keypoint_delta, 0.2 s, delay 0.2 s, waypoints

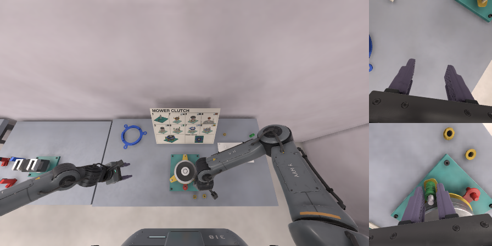R 90 825 -27, 0 100 0, -61 0 -79, 25. L -320 744 23, 33 94 12, 34 0 -94, 55. Base. Head 0 67. Camera 902, 0 92 39, 100 0 0

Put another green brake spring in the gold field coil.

R499480501502501498502500498 L501500499498501501498501501
